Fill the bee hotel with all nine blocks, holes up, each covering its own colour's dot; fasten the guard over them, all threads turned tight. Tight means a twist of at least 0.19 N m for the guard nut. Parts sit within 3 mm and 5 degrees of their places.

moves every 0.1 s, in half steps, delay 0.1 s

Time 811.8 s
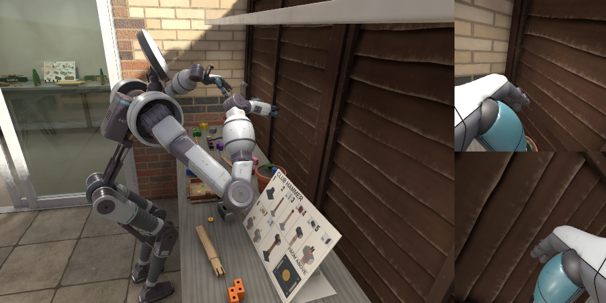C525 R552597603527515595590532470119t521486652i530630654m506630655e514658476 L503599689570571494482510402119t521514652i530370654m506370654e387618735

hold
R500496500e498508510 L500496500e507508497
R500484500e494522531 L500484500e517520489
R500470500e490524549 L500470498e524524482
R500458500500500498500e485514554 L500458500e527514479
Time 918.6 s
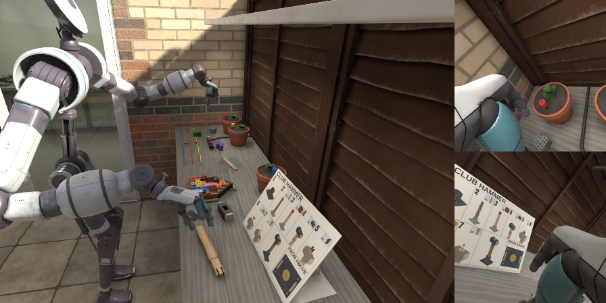C525 R479657435542588480584454471035t522519653i522596655m508554593e326627412 L474634752500600501446500416047t521488653i521395655m509446593e353614703

L499578573502466498500
L501582567502468498500
L499592563502470498500
L499598555504474501500e532504482
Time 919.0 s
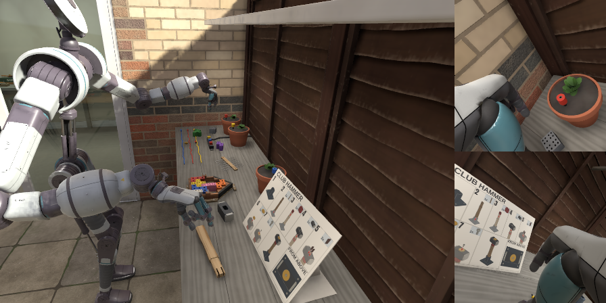C525 R479657435542588480584454471035t522519653i522596655m508554593e326627412 L473650767500600501468501405047t521488653i521395655m509446593e359616699

L501602547504478501500
L501600537504484499500
L501594525502488498500
L501580515
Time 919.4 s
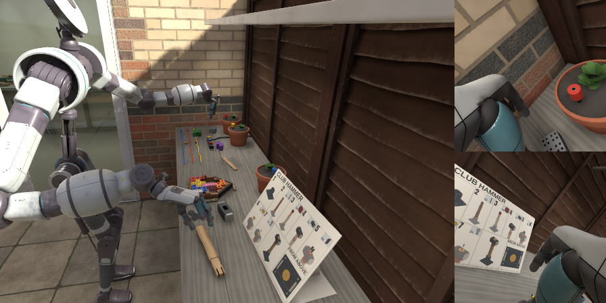C525 R479657435542588480584454471035t522519653i522596655m508554593e326627412 L473670776500600502482502402047t521488653i521395655m509446593e366616695

L503564507502496500500
L504550501
L504532499
L502518498
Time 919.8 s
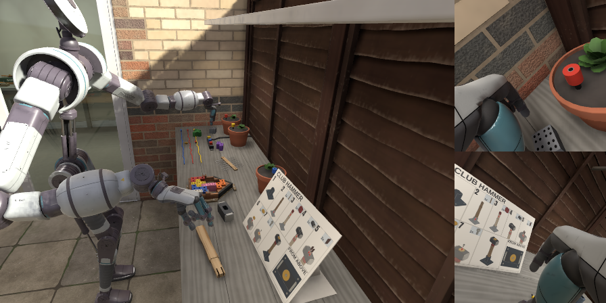C525 R479657435542588480584454471035t522519653i522596655m508554593e326627412 L473682778500600502485502401047t521488653i521395655m509446593e369617692

hold
hold
hold
hold
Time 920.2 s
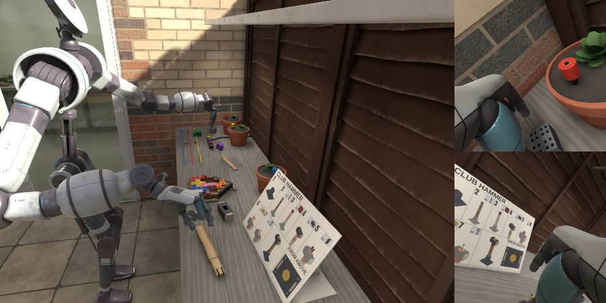C525 R479657435542588480584454471035t522519653i522596655m508554593e326627412 L473684778500600503484503401047t521488653i521395655m509446593e369617692

hold
hold
L502500500
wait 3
L498506500500502498500
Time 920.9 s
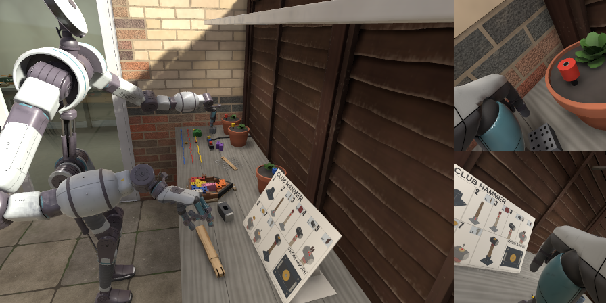C525 R479657435542588480584454471035t522519653i522596655m508554593e326627412 L474684778500600503484503401047t521488653i521395655m509446593e370617692

L496516499t500497500i500501500
L494530501500504500500t500496500i500504500
L494538501498506500500t500495500i500503500m500500499
L496540501t500499500i500500499m500499500
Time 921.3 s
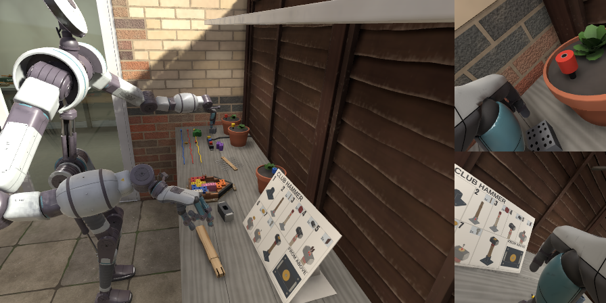C525 R479657435542588480584454471035t522519653i522596655m508554593e326627412 L473689778500600502481502402042t522485653i521398655m509446593e369619691

L498536502i500501500
L500524500t500496500i500505500m500500499
L500516500t500499500i500502500m500501500
hold
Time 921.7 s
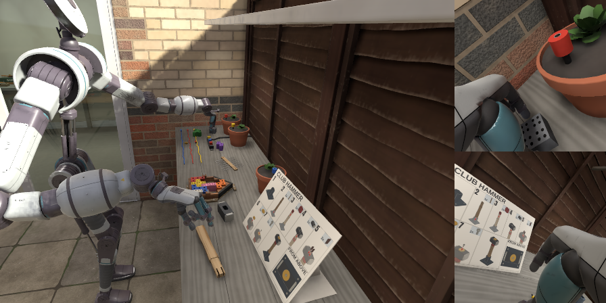C525 R479657435542588480584454471035t522519653i522596655m508554593e326627412 L472694778501600502481502402038t522483653i522401655m509446592e370619690

Lt500502500m500500501
hold
Lt500497500i500504500
Lt500495500i500505500
Li500505500
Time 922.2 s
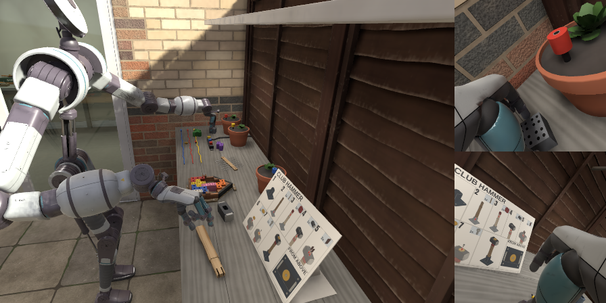C525 R479657435542588480584454471035t522519653i522596655m508554593e326627412 L472695778501600502481502402036t522481653i521403654m509446593e370619690

Lt500496500i500505500
Lt500496500
Lt500496500i501504501
Lt500496500i501504501
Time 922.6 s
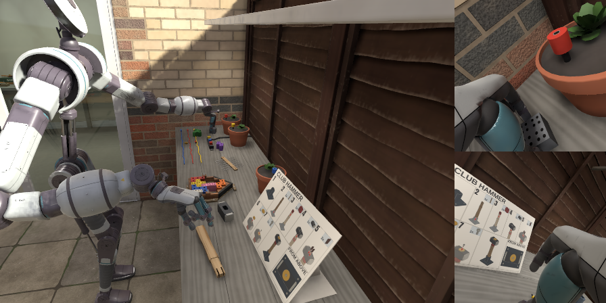C525 R479657435542588480584454471035t522519653i522596655m508554593e326627412 L472695778501600502481502402030t521477654i522408655m509446593e370619690

Lt500498500i500502500m500500499
Lt500493499i500506499m500500497
Lt501488498i501511498m500501496
Lt501487498i501512498m500500496
Lt501485497i502515497m500500496
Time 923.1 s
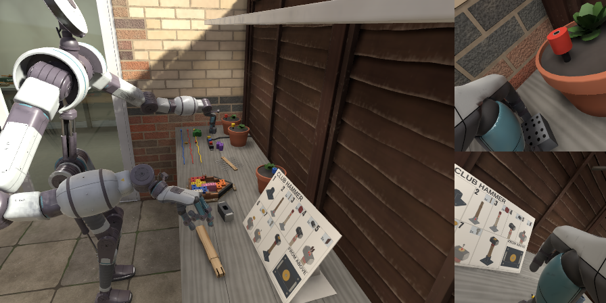C525 R479657435542588480584454471035t522519653i522596655m508554593e326627412 L472695778501600502481502402027t521475653i522409655m509446590e370619690

Lm500500496
Lm500500496
Lm500500496
L500494500
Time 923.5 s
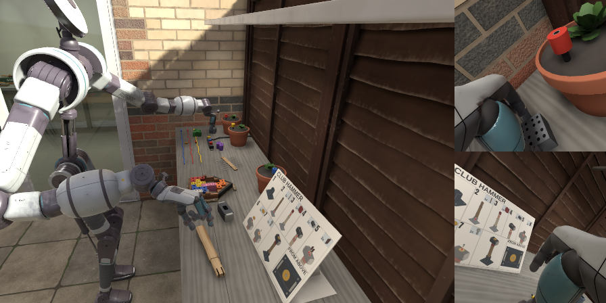C525 R479657435542588480584454471035t522519653i522596655m508554593e326627412 L472695778501600502481502402027t521475653i522409655m509446585e370619690

L500482500m500500496
L500462500
L498442500
L498422487500500498500m500499498e467498522
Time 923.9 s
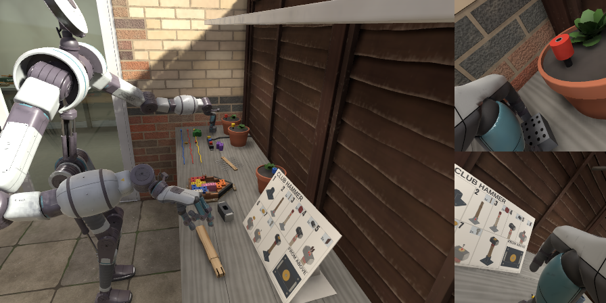C525 R479657435542588480584454471035t522519653i522596655m508554593e326627412 L473690778501600502481502402027t521475653i522409655m509446580e368619692

L500408469500502498500e454504523
L501410443501506496500e447514518
L502424421501508494500e445526509
L505438403504512491500e442530503
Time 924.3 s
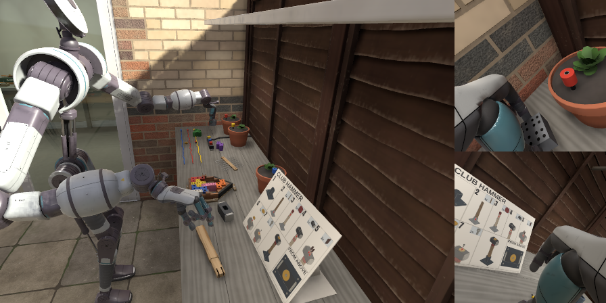C525 R479657435542588480584454471035t522519653i522596655m508554593e326627412 L472672770503600503479504402028t521475653i522409655m509445579e357622695

L505452395504514489500e441532498
L504466391505516487500e442534494
L503478386505518487500e443536490
L503490384505520485500e446538487
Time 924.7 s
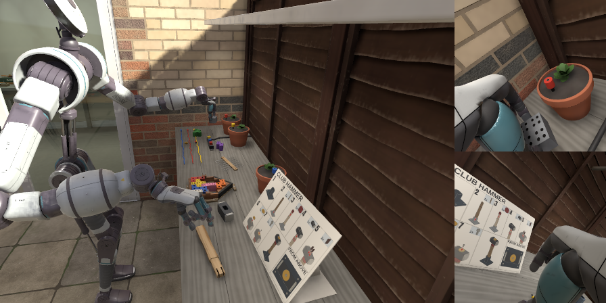C525 R479657435542588480584454471035t522519653i522596655m508554593e326627412 L474662749513599507470511405028t521475653i522409655m509445579e345629694

L505494385506520483500e448538483
L503500384507518483500e451536478
L503504382509518484500e454536474
L505502383510518482500e458534473
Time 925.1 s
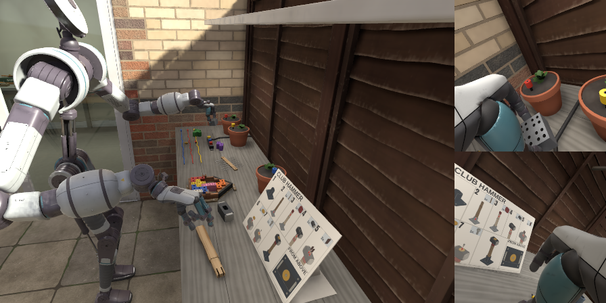C525 R479657435542588480584454471035t522519653i522596655m508554593e326627412 L475661726525596510460520411028t521475653i522409655m509445579e335636690

L503506384509518484500e463534472
L503504384509518484500e469534469
L503504384511518486500e474532468
L503506384511518488500e480530467
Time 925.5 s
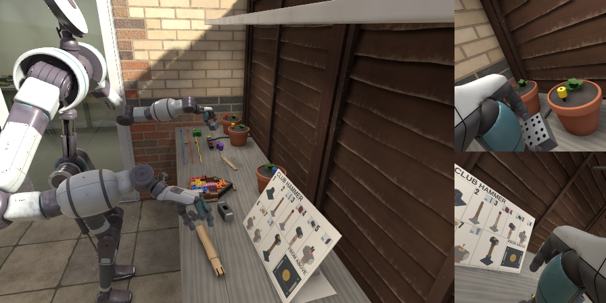C525 R479657435542588480584454471035t522519653i522596655m508554593e326627412 L476661702538592514452532418028t521475653i522410655m509445579e328643684

L505502385510518490500e488528467
L505504385510516492500e495526466
L505504385509516494500e501524465
L507500385509516496500e507522467
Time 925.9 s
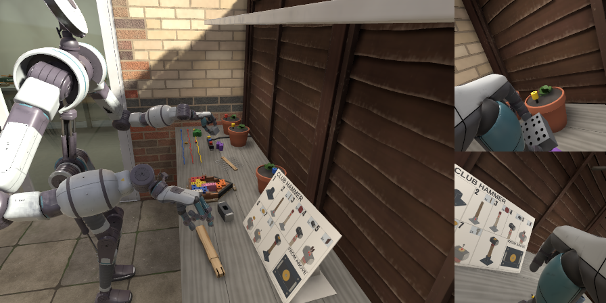C525 R479657435542588480584454471035t522519653i522596655m508554593e326627412 L477662679546588516446542427028t521475653i522410655m509445579e327649677

L507502385508516500500e515520468
L507504385507516504500
L507500387507518506500
L507498387506518509500e533514466
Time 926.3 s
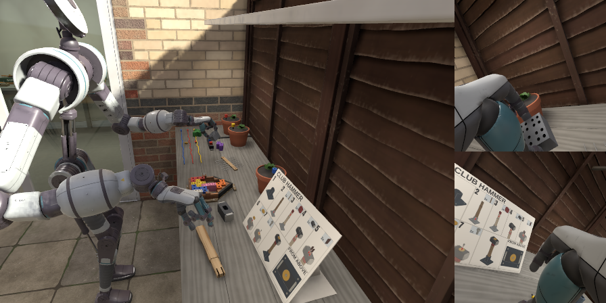C525 R479657435542588480584454471035t522519653i522596655m508554593e326627412 L478662655547587516438546436028t521475653i522410655m509445579e331653670

L507498385504516511500e541510468
L509500387503516513500e548510463
L508502387503516517500e551510459
L509500387500518518500t502486498m500499500e556508456
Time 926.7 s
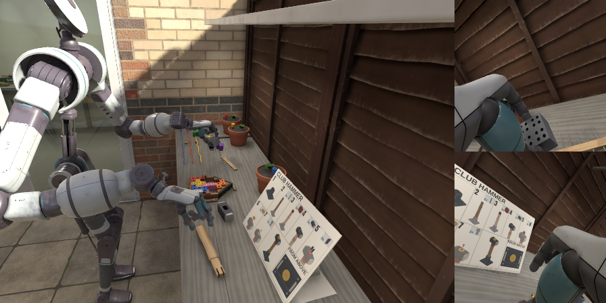C525 R479657435542588480584454471035t522519653i522596655m508554593e326627412 L479662632542590514427543446028t521475653i522410655m509445579e340655662

L510496388500518518500e561506453
L509500387500518520500e561506449
L509500387498516520500e564502446
L510496388498516522500e564498444
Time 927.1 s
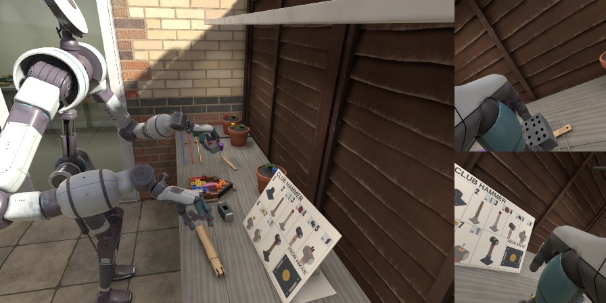C525 R479657435542588480584454471035t522519653i522596655m508554593e326627412 L481662609531595511416532456028t522476653i522410655m509444579e352657652

L510498388498518522500e565496440
L510500388496518522500e562496437
L508502387496518520500e561492443
L510504390496518518500e570476465
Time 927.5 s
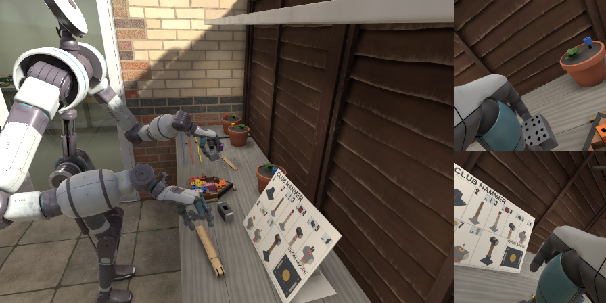C525 R479657435542589480584454471035t522519653i522596655m508554593e326627412 L482662585517598506408518466028t522476653i522410655m509444579e366655639

L510512390497518516500e564476466
L509524394495516515500e548486453
L507536393495514513500e531496437
L507542405496510509500e520500441
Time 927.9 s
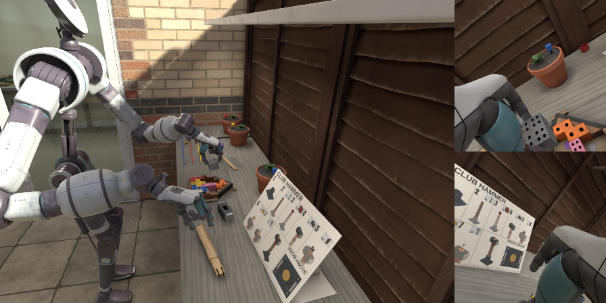C525 R479657435542588480584454471035t522519653i522596655m508554593e326627412 L483666563507600503403507477028t522476653i522410655m509444579e376652630

L505548424497508505500
L503552445497504504500
L503550466498502502500
L502540482
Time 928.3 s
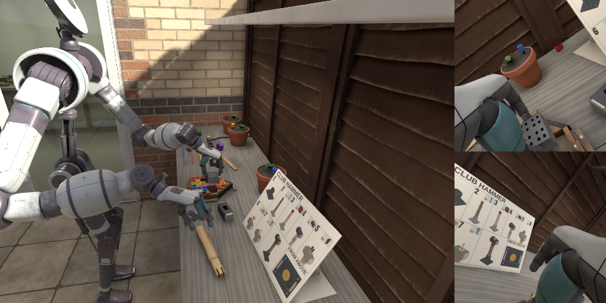C525 R479657435542588480584454471035t522519653i522596655m508554593e326627412 L484675548502600501402502482028t522476653i522410655m509444579e378653621

L500530492
L498516498
L500506500
hold
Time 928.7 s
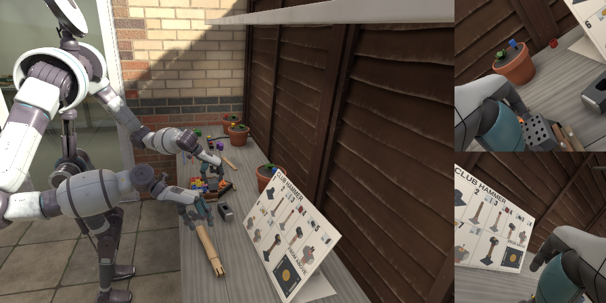C525 R479657435542588480584454471035t522519653i522596655m508554593e326627412 L484681546502600501402502482028t522476653i522410655m509444579e376654620

L500500500
hold
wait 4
L498498502500502500500
L493498503498504502500
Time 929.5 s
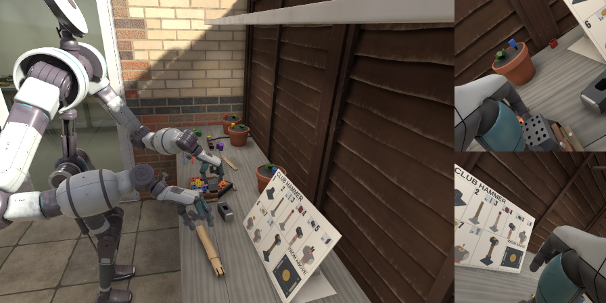C525 R479657435542588480584454471035t522519653i522596655m508554593e326627412 L484681546502600501402502482028t522476653i522410655m509444579e376654620

L493500505
L495504503
L498506500
L500506498
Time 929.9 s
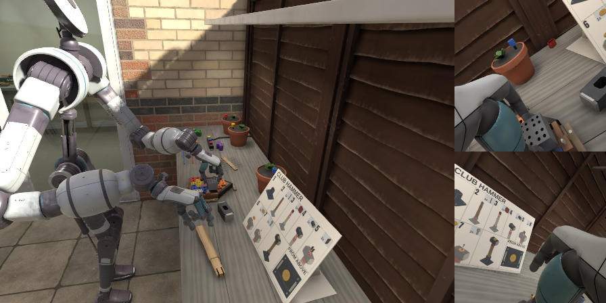C525 R479657435542588480584454471035t522519653i522596655m508554593e326627412 L483681547502600499401502484028t522476653i522410655m509444579e375654621

L500504498
L500504500
L500506500
L500510500
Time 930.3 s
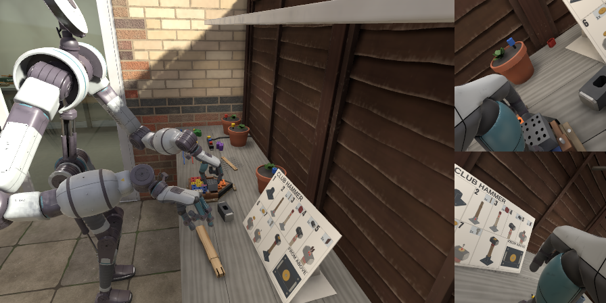C525 R479657435542588480584454471035t522519653i522596655m508554593e326627412 L483682546502600500401502484028t522476653i522410655m509444579e375654621

L500510500
L500510500
L500506500
L500506500
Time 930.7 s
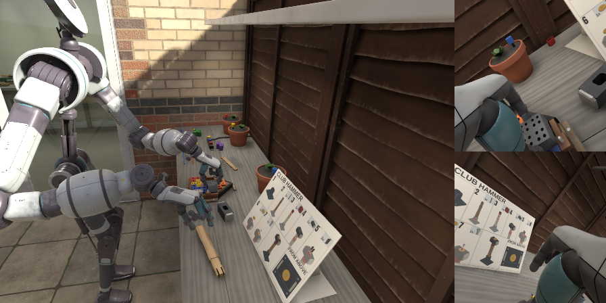C525 R479657435542588480584454471035t522519653i522596655m508554593e326627412 L483684546502600500401502484028t522476653i522410655m509444579e374655621

L500504500
L500504500
L500506500
L500510500
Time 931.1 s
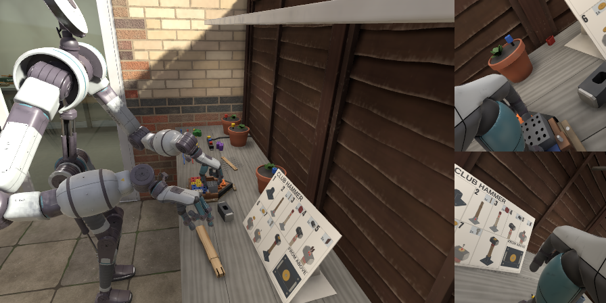C525 R479657435542588480584454471035t522519653i522596655m508554593e326627412 L483685546502600499401502484028t522476653i522410655m509444579e374655621

L500510500
L500506500
hold
hold
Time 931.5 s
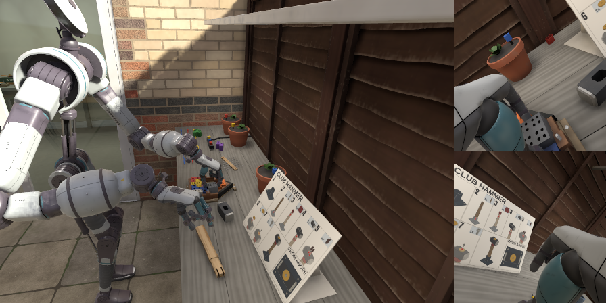C525 R479657435542588480584454471035t522519653i522596655m508554593e326627412 L483687546502600499401501484028t522476653i522410655m509444579e373655621

L500500500
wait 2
Lt500493499i501507499
Lt500499500i500501500
Lt500501500i500499500
hold
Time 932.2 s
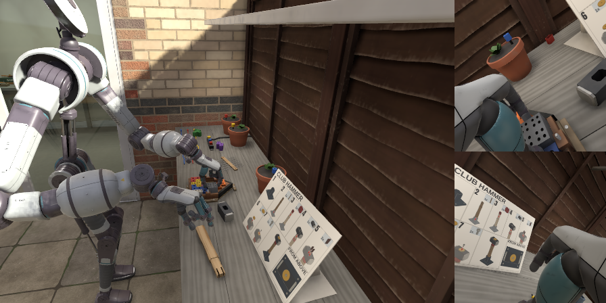C525 R479657435542588480584454471035t522519653i522596655m508554593e326627412 L483687546502600499401502484030t522477653i522408655m509444579e373655621

Lt500501500i500499500
Lt500501500
Lt500504500i499496500
Lt500503500i500496500m500501506
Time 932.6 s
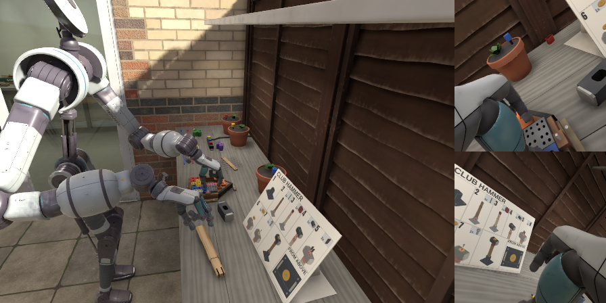C525 R479657435542588480584454471035t522519653i522596655m508554593e326627412 L483687546502600499401502484033t522479653i521407655m509444579e373655621

Lm500500507
Lm500500507
Lm500500507
Lm500501506
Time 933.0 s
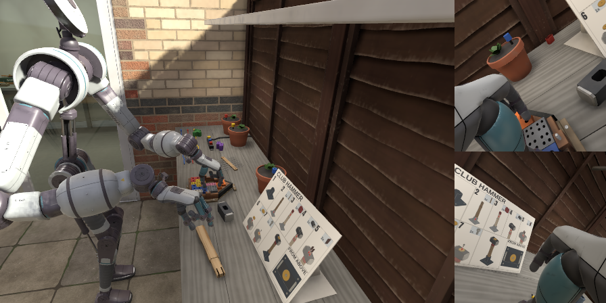C525 R479657435542588480584454471035t522519653i522596655m508554593e326627412 L483687546502600499401502484036t522481653i522404655m509445588e373655621

Lm500501505
hold
hold
L500488500e509494506
L500474500t500501500i500498500
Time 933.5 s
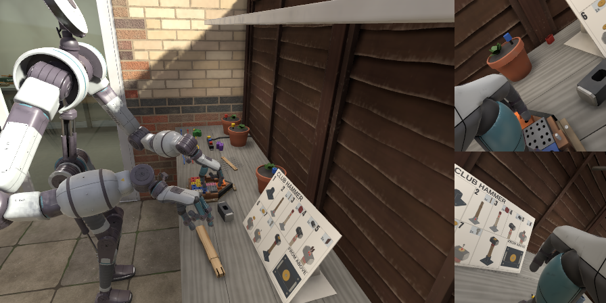C525 R479657435542588480584454471035t522519653i522596655m508554593e326627412 L483687546502600499401501484036t522481653i522404655m509446593e374655621

L501450504t500505500i500495500
L500432508t500508500i500492500
L501410525500502498500
L502402541501504496500e521482535
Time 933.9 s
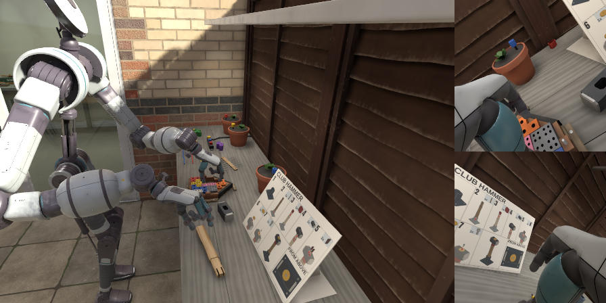C525 R479657435542588480584454471035t522519653i522596655m508554593e326627412 L483676548502600499401502484045t522486653i522397655m509446593e377653623

L501406564501504494500e516480552
L503416578502504492500e508482563
L505426589502504490500e498484571
L503438595502504488500e490486578
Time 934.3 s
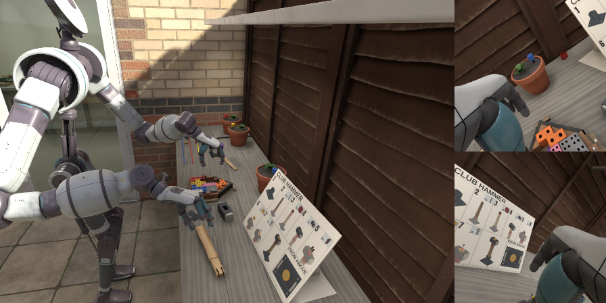C525 R479657435542588480584454471035t522519653i522596655m508554593e326627412 L484657561508600500401508487047t522488653i522395655m509446593e378649635

L504446601502504488500e481486582
L503454607502506488500e472484586
L504462611502506488500e466482587
L504472613502504488500e458482587
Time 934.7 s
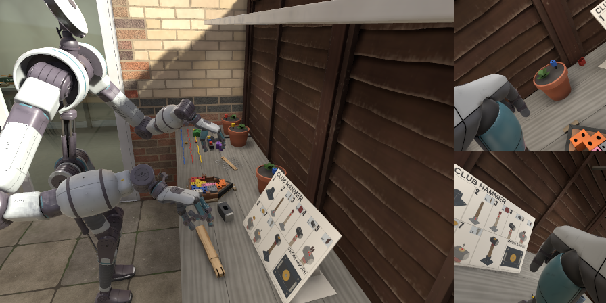C525 R479657435542588480584454471035t522519653i522596655m508554593e326627412 L485646582516599501402516491047t522488653i522395655m509446593e373646653

L504480613502504490500e454482587
L503486615502504490500e452478584
L505494615502506492500
L505496617501506494500
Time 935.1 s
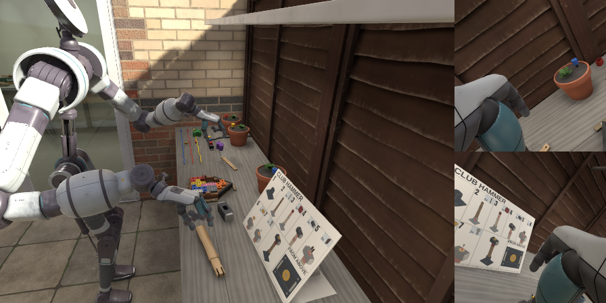C525 R479657435542588480584454471035t522519653i522596655m508554593e326627412 L486643605524597502403524494047t522488653i522395655m509446593e363642670

L507498618500504498500
L507500618502504500500
L507502616502504502500
L507504616501504504500
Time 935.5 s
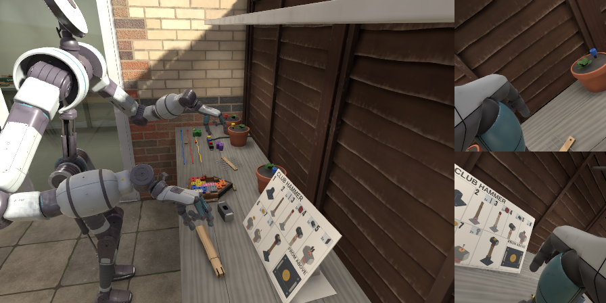C525 R479657435542588480584454471035t522519653i522596655m508554593e326627412 L488642629525597502403525498047t522488653i522395655m509446593e355635684

L507508616500504508500e471454562
L507514616500506510500
L507520616500506510500
L508530612498504512500
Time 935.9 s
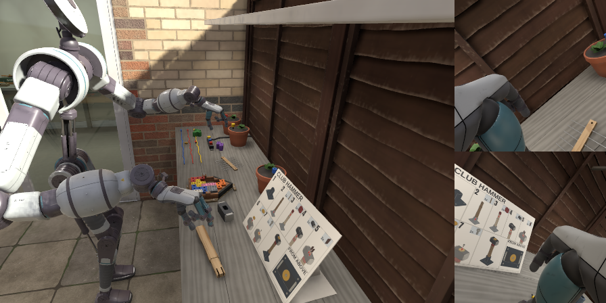C525 R479657435542588480584454471035t522519653i522596655m508554593e326627412 L489644653519598502402519502047t522488653i522395655m509446593e350626695

L508538610500504512500
L509546606500504512500
L508554602500504512500
L507564595500504512500
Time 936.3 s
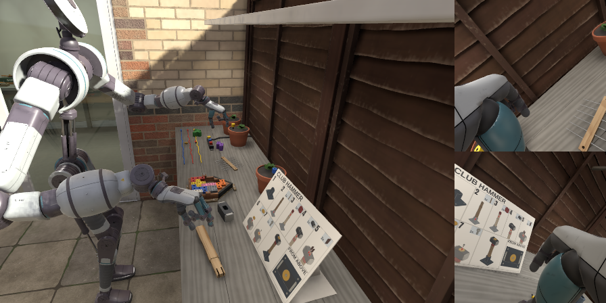C525 R479657435542588480584454471035t522519653i522596655m508554593e326627412 L490653675511599501401511505047t522488653i522395655m509446593e349620700

L505574587500506510500
L505582575500504508500
L503582558501502506500
L502576539501502504500
